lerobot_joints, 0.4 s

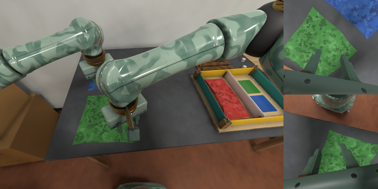R joints 109 4 -102 113 121 -90 103, 330 45 139, 0 1 -100, -52 85 1, 46. L joints 87 34 -77 97 121 -121 -47, 513 158 139, 0 0 -100, 52 -86 0, 46. Torso joints 289. Base. Head 0 52. Camera 161 1 517, 62 0 -79, 0 -100 0
{"right_j1.pos": 109.1, "right_j2.pos": 3.7, "right_j3.pos": -101.7, "right_j4.pos": 113.3, "right_j5.pos": 120.8, "right_j6.pos": -90.0, "right_j7.pos": 103.4, "right_grip.pos": 42, "left_j1.pos": 86.8, "left_j2.pos": 34.0, "left_j3.pos": -76.5, "left_j4.pos": 96.7, "left_j5.pos": 121.5, "left_j6.pos": -120.6, "left_j7.pos": -46.8, "left_grip.pos": 42, "t1.pos": 288.7, "forward.pos": 0.0, "left.pos": 0.0, "turn_left.pos": 0.0, "pan.pos": -0.1, "tilt.pos": 51.9}

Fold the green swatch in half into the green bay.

{"right_j1.pos": 109.0, "right_j2.pos": 3.9, "right_j3.pos": -101.7, "right_j4.pos": 113.4, "right_j5.pos": 120.7, "right_j6.pos": -89.9, "right_j7.pos": 103.3, "right_grip.pos": 42, "left_j1.pos": 86.9, "left_j2.pos": 33.8, "left_j3.pos": -76.6, "left_j4.pos": 96.4, "left_j5.pos": 121.5, "left_j6.pos": -120.7, "left_j7.pos": -46.8, "left_grip.pos": 42, "t1.pos": 288.7, "forward.pos": -37.9, "left.pos": 50.1, "turn_left.pos": 5.5, "pan.pos": 0.0, "tilt.pos": 51.9}
